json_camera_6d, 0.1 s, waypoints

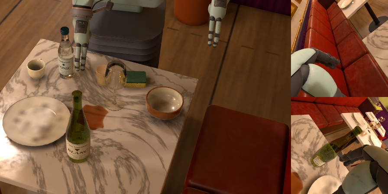R -185 -120 1447, -8 70 71, -7 70 -71, 81, tips 13 -10 103, 18 89 104, 3 90 105. L 189 -185 1390, -8 70 71, 7 -70 71, 81, tips 13 10 103, 18 -89 104, 3 -90 105. Camera 1869, 8 -70 -71
{"right": {"position": [-0.185, -0.120, 1.447], "rotation": [0.994, 0.107, 0.005, -0.072, 0.704, -0.706], "gripper": 0.081, "thumb": [0.013, -0.010, 0.103], "index": [0.018, 0.089, 0.104], "middle": [0.003, 0.090, 0.105]}, "left": {"position": [0.189, -0.185, 1.390], "rotation": [-0.994, -0.108, -0.005, 0.073, -0.704, 0.706], "gripper": 0.081, "thumb": [0.013, 0.010, 0.103], "index": [0.018, -0.089, 0.104], "middle": [0.003, -0.090, 0.105]}}

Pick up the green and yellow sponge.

{"right": {"position": [-0.184, -0.122, 1.445], "rotation": [0.994, 0.108, 0.004, -0.073, 0.702, -0.708], "gripper": 0.081, "thumb": [0.013, -0.010, 0.103], "index": [0.018, 0.089, 0.104], "middle": [0.003, 0.090, 0.105]}, "left": {"position": [0.190, -0.188, 1.388], "rotation": [-0.994, -0.107, -0.005, 0.072, -0.703, 0.708], "gripper": 0.081, "thumb": [0.013, 0.010, 0.103], "index": [0.018, -0.089, 0.104], "middle": [0.003, -0.090, 0.105]}}
